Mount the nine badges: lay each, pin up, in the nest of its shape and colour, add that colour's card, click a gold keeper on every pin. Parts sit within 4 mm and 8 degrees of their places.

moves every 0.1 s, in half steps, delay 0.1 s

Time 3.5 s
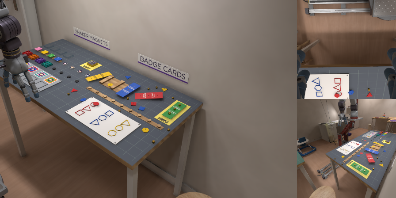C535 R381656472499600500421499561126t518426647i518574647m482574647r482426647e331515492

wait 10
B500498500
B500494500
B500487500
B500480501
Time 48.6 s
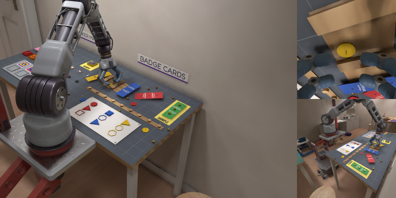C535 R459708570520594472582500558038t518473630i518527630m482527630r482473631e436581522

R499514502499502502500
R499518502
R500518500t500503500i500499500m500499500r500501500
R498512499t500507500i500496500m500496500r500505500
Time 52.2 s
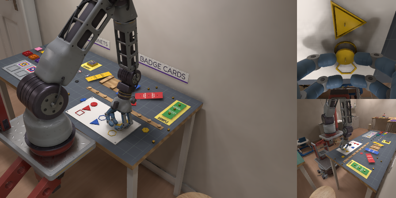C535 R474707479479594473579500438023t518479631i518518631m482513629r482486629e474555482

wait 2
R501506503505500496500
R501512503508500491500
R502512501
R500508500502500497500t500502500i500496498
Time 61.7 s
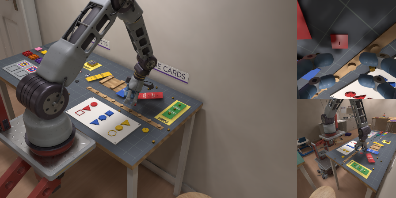C535 R485706530466594498502499400035t518475630i518526631m482526630r482475630e475566494

hold
hold
hold
R497506501
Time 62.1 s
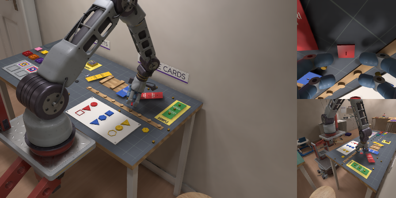C535 R487708532465594500500500400035t518475630i518526631m482526630r482475630e477568495

R496514502500502500500
R497518501
R500516500t500502500i500498500m500499500r500501500
R500512500t500506500i500495500m500495500r500505500
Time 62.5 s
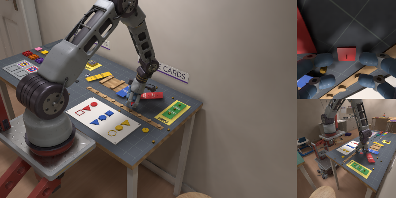C535 R486711532465594500499500400035t518475630i518526631m482526630r482475630e477570496

R500506500t500509500i500492500m500492500r500508500
R500502500t500506500i500493500
Rt500499499i500497499m500498499r500502499
Rt500500498i500496498m500497498r500503498
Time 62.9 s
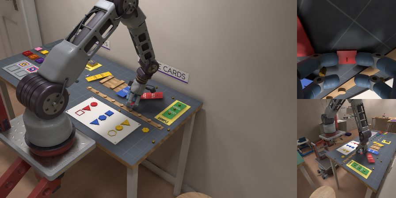C535 R486712532465594500499500400022t518482631i518520630m482519630r482482630e478571496

hold
Rt500503499i500496499m500497499r500503499
R500492500t500503500m500497500r500503500
R497482498500498500500m500498500r500501500
R484474492500492500500t500502500i500497500m500501501r500499501
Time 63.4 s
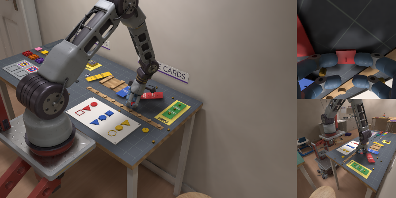C535 R486712532465594500499500400021t518481630i518519630m482516629r482485628e478571496

R465472485500486500500
R439474476500476500500i500497499
R421480467500470500500t500503499i500496498m500499500r500501500
R412488464500464500500
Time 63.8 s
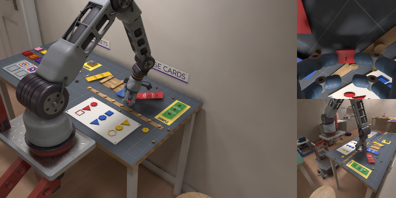C535 R479706529466594497509500400021t518481630i518518631m482516629r482484629e472564495

R409494460498462499500
R408498462497462501500
R408500462499464502500
R411502461499462502500
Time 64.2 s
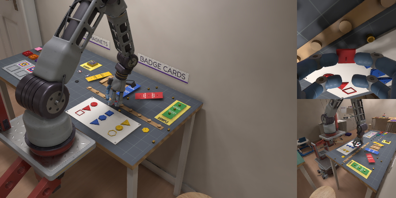C535 R461704521468594487535499407021t518481631i518518630m482515629r482485629e461558496

R411500461500462500500
R410500463500464500500
R410502463501464503500
R416504464501466503500
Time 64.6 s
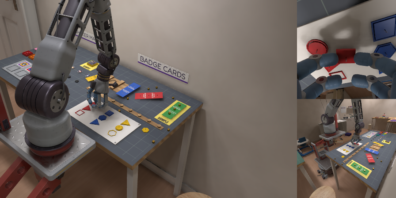C535 R442705512473594479559499419021t518481631i518518630m482515629r482485629e448555499

R426508468500468500500
R442510476500476500500
R458512483499482502500
R478506491
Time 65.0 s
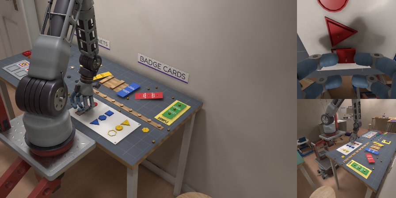C535 R427706505478594474576500435021t518481631i518518630m482515629r482485629e436554502

R492502497
hold
hold
R501506498503500499500
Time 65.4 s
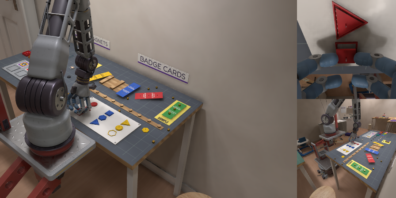C535 R424707504478594472578500438021t518481631i518518630m482515629r482485629e434555503

R503512499504500498500
R501512498
R500508500t500502499i500497499
R500506500t500501500i500499500
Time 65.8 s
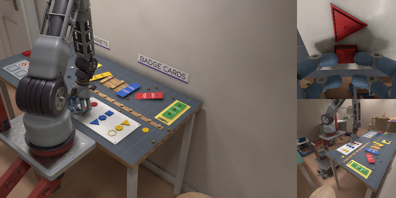C535 R424709504479594474578500438021t518481631i518518630m482515629r482485629e434556504

R500504500t500499500i500501500
Rm500501500r500499500
Rt500498500i500502500m500502500r500498500
Rt500498500i500502500
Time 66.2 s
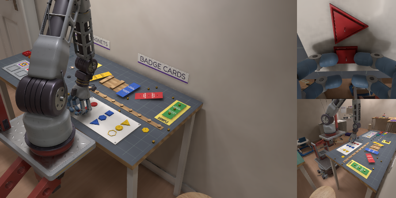C535 R424709504479594474578500438022t518481631i518519630m482515629r482485629e434557504

Rt500496500i500504500m500504500r500496500
Rt500495500i500505500m500504500r500496500
hold
Rt500501500i500500501
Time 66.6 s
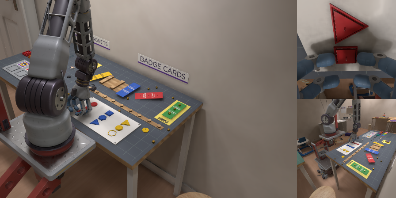C535 R424709504479594474578500438031t518476631i518523630m482519629r482481629e434557504

R500492500t500499500i500502500m500504501r500496501
R503482499t500497500i500503500m500506501r500494501
R518474494500506500500m500506501r500494501
R541472488500514500500t500498500
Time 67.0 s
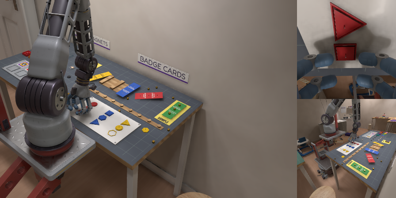C535 R425707504479594474578500438035t518474631i518526631m482524630r482476630e434555503

R572478479500524500500
R595488472500532500500
R607494468500536500500
R611498466498536499500
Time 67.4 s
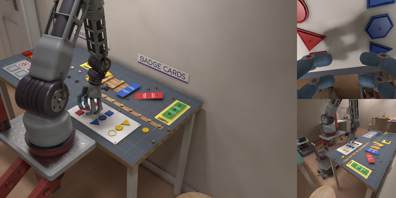C535 R441703499474594479565501424038t518473631i518527631m482526630r482474630e446551495

R613500467498538499500
R613500467498538499500
R612500468498536499500
R612502468498536499500
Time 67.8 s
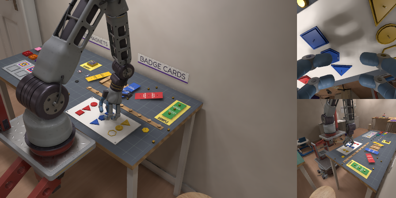C535 R464703493469594486542500409038t518473631i518527631m482526630r482474630e466552485

R612506468500536500500
R612508468500536500500
R605512471498534499500
R597516473498532499500
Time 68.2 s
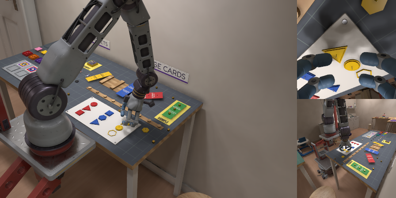C535 R487704487466594495516500401038t518473631i518527631m482526630r482474630e481555473

R579518479498526499500
R557518484500520500500
R531512491
hold
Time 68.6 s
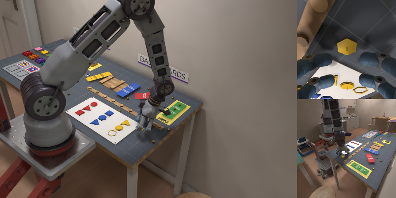C535 R502708483465594500499500400038t518473631i518527631m482526630r482474630e492561466

R502500501498500499500
hold
hold
R497506501
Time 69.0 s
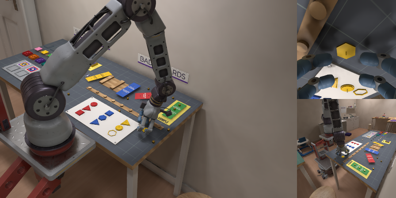C535 R503708483465594500498499400038t518473631i518527631m482526630r482474630e492561466

R497514501502500501500
R497518501
R500518500t500504500i500498500m500499500r500501500
R500512500t500507500i500495500m500495500r500505500
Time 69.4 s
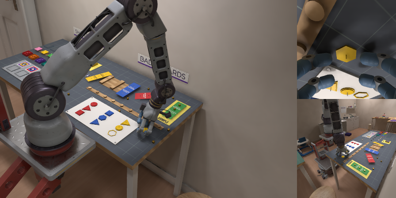C535 R502711483465594500498500400038t518473631i518527631m482526630r482474630e494563467

R500506500i500491500m500492500r500508500
R500502500i500495500m500495500
Ri500495500m500495500
Rt500496500i500500501m500498500
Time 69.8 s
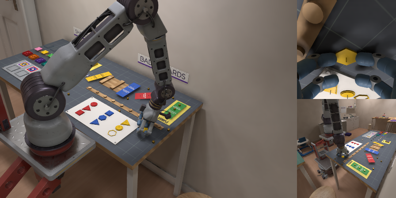C535 R503712483465594500498500400025t518479631i518521630m482520630r482481630e495564467

Rt500498499i500497499m500497499r500502499
R500500500t500500499i500495498m500496498r500504498
R500492500500500500500t500505499i500493498m500494498r500506498
R498482499t500504499
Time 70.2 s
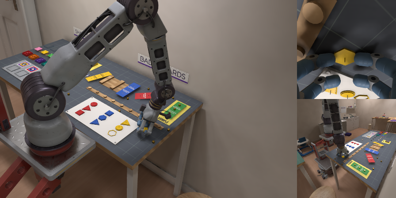C535 R503712483465594500498500400024t518478630i518518629m482516629r482484629e495564467

R486472496500496500500t500503500i500497500m500499501r500501501
R469468493500490500500m500501501
R441472484500482500500
R417480479500476500500
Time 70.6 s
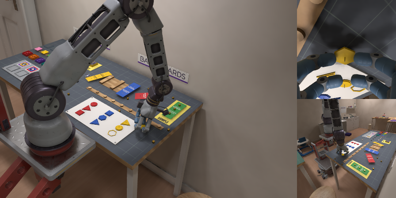C535 R498706481465594499503500400024t518478631i518518631m482514629r482486629e491559466

R403490475500470500500
R400498475500468500500
R406504477499470502500
R417508479499474502500
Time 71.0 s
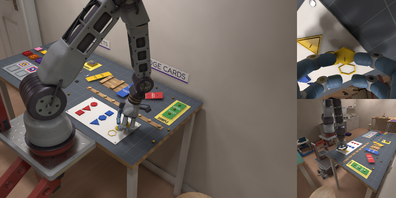C535 R478704476467594492524500403024t518478631i518518631m482514629r482486629e482553469

R435512483500480500500
R454512487500486500500
R476508492
hold
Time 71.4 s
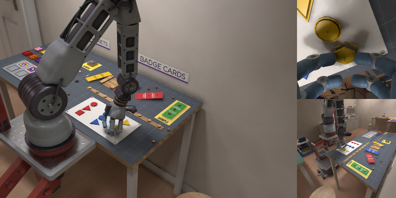C535 R466707472468594487537500407024t518478631i518518631m482514629r482486629e478553474

hold
hold
R501506498503502499500
R501512498504502500500
R501512498
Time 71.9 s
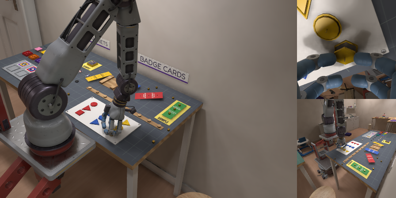C535 R466707472468594488537500407024t518478631i518518631m482514629r482486629e479554474

R501510498t500502499i500497499
R500506500501500498500t500501500i500499500
R500504500t500499500i500501500
Rm500501500r500499500
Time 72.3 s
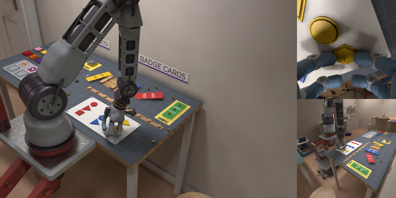C535 R466709472468594489536502407024t518479631i518518631m482514629r482486629e481555475

Rt500498500i500502500m500502500r500498500
Rt500498500m500502500r500498500
Rt500496500i500505500m500504500r500496500
Rt500494500i500507500m500507500r500492500
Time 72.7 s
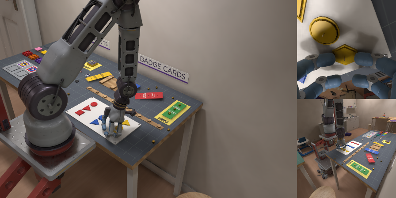C535 R466709472468594489536502407026t518477631i518519630m482516629r482484629e481555475

Ri500508500m500507501r500493501
Rt500500499i500505501r500495501
Rt500503500i500500501m500503501r500497501
Ri500498500
R500496500t500501500i500500499m500503500r500497500
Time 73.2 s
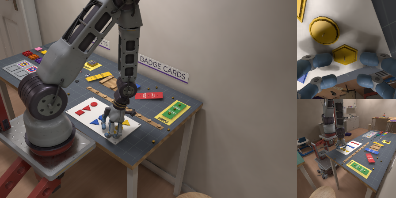C535 R466709472468594489536502407037t518474630i518527631m482523630r482477630e481556475

R500488500t500496500i500504500m500506500r500494500
R502478501500498500500t500492501i500508501m500509501r500491501
R506470509500490500500t500492503i500508503m500509503r500492503
R514470516499480497500t500495503i500506503m500506503
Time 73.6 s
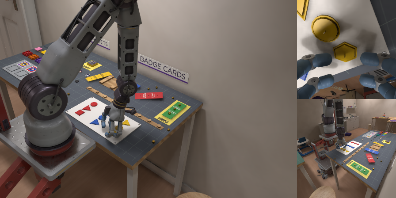C535 R466707472468594489537502407042t518471631i518529631m482529631r482471631e479553473

R522476525499470497500i500503502r500497502
R528486531501462498500
R529494532501460498500
R531498534502460497500
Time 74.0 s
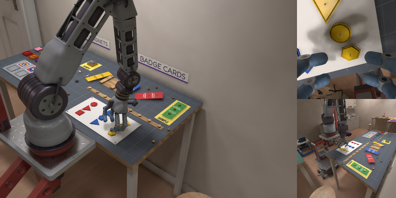C535 R470702477472595484554501416052t518466634i518534634m482535634r482466634e473550474

R530500535502460497500
R530500535502460497500
R531500534502460497500
R533500535502460497500
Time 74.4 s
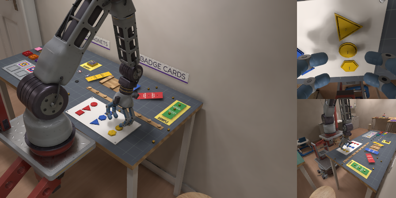C535 R477702484480595478576501436052t518466634i518534634m482535634r482466634e470551479

R532502536502460497500
R530502535504460498500
R533500535504460498500
R532500536504460498500
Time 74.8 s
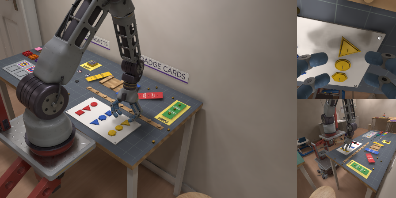C535 R483702491489596475592501461052t518466634i518534634m482535634r482466634e469552483

R532500536504460498500
R533500537503460499500
R533500537503460499500
R531502538504460498500
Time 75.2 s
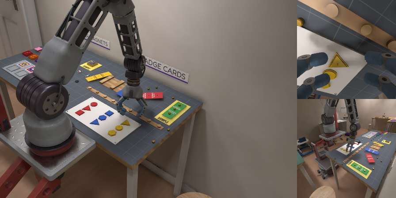C535 R491702499497597475599500489052t518466634i518534634m482535634r482466634e468554485

R531500538504460498500
R532500539503460499500
R533500537503460499500
R532502539504460500500
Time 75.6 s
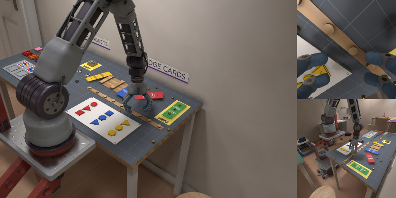C535 R497702507504597478598500519052t518466634i518534634m482535634r482466634e468556488

R531502541504460500500
R533500542504460500500
R533500542504460500500
R533500542504460500500
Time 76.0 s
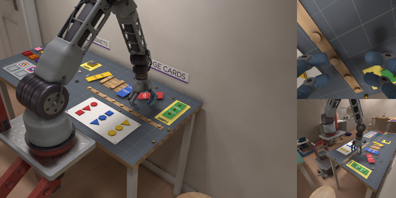C535 R504703515510598483589500546052t518466634i518534634m482535634r482466634e469558490

R531500541503460499500
R531500541503460499500
R530500542503460502500
R530500542503460502500
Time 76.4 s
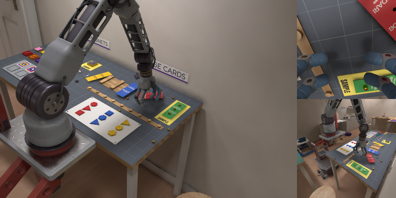C535 R511703524513598488571499570052t518466634i518534634m482535634r482465634e471561492

R530502542503460502500
R530502542503460502500
R532500543503460502500
R530500542503460502500
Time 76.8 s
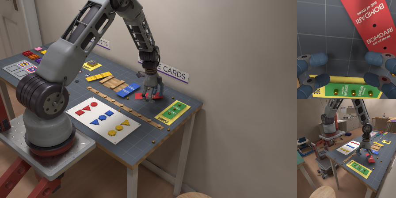C535 R518703534514599495548498588052t518466634i518534634m482535634r482465634e473564493

R529500544503460502500
R527502543502460501500
R526506542501462503500
R523508538501466503500
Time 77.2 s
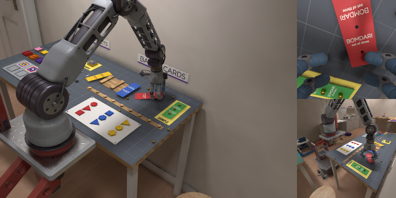C535 R524703543513599500521497598052t518466634i518534634m482535634r482465634e476569495

R518512528502474501500
R512512519502482501500
hold
hold
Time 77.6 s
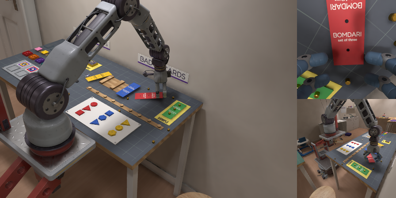C535 R527706549511599503501497600052t518466634i518534634m482535634r482465634e479574498

R500498500
hold
R500502500
R499510502
R501516503
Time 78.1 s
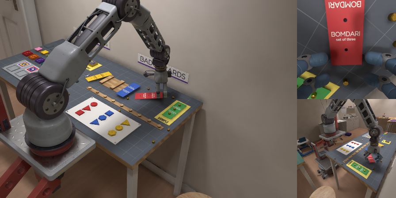C535 R528706550511599503500496600052t518466634i518534634m482535634r482465634e479574498

R502516501502498501500
R500512500
R500508500
R500506500t500503497i500498497m500497497r500503497
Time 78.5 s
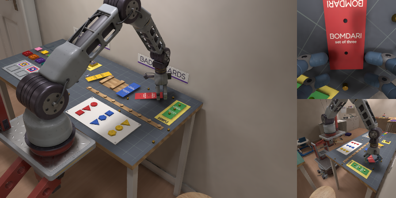C535 R528709550510599504499496600052t518466634i518534634m482535634r482465634e480576499

R500504500t500505497i500495497m500495497r500505497
R500504500m500495497
Ri500496499m500496499r500504499
Rt500498502i500499500m500499500r500502500
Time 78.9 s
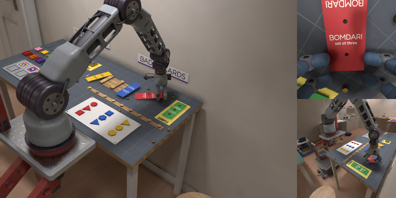C535 R528710550510599504499496600046t518469631i518532631m482530630r482470631e480577499

Rt500500501i500496499m500496499r500504499
Rt500503500i500493498m500493498r500507498
Rt500506496i500491496m500491497r500509496
R500496500t500507496i500490497m500493498
